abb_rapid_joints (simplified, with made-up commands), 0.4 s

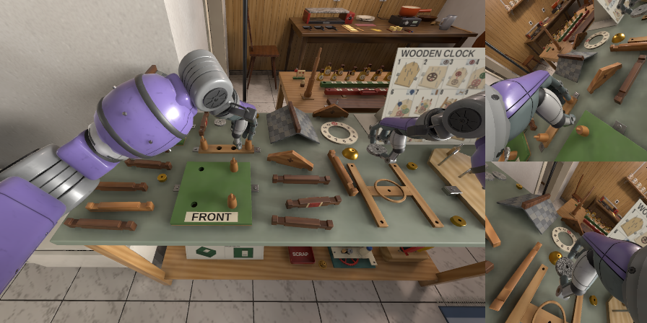R joints 56 61 -14 104 53 -73 19, 546 -376 83, 2 -2 -100, 100 1 2, 26, tips 16 18 107, 17 75 108, 6 45 62, -10 43 56. L joints 95 25 -59 104 47 -84 36, 556 -2 117, 0 1 -100, -88 48 0, 32, tips 15 -23 124, 24 -70 125, 6 -70 125, -10 -40 66. Torso joints 363. Base. Head 0 48. Camera 184 0 441, 67 0 -74, 0 -100 0
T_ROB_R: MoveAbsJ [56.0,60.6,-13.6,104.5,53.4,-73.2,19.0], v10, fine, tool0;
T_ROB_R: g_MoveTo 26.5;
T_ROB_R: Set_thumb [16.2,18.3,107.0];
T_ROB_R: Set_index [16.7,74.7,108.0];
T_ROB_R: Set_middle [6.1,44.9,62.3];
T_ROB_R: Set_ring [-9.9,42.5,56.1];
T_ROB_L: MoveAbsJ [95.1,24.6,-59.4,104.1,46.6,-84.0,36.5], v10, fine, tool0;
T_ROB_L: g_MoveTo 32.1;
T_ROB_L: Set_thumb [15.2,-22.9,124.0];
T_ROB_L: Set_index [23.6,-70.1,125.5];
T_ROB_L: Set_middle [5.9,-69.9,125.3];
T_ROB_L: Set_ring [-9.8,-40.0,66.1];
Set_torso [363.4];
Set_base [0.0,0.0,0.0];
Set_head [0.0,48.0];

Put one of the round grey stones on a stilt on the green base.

T_ROB_R: MoveAbsJ [56.8,56.2,-18.5,119.5,49.3,-80.0,26.8], v300, fine, tool0;
T_ROB_R: g_MoveTo 11.1;
T_ROB_R: Set_thumb [16.5,24.1,105.6];
T_ROB_R: Set_index [17.3,69.4,106.4];
T_ROB_R: Set_middle [6.1,44.4,62.6];
T_ROB_R: Set_ring [-10.6,42.2,56.6];
T_ROB_L: MoveAbsJ [98.2,17.0,-60.8,82.0,47.4,-73.8,26.5], v300, fine, tool0;
T_ROB_L: g_MoveTo 31.9;
T_ROB_L: Set_thumb [15.4,-22.9,124.0];
T_ROB_L: Set_index [23.5,-70.1,124.8];
T_ROB_L: Set_ring [-9.8,-40.1,65.6];
Set_base [-0.1,0.1,0.0];
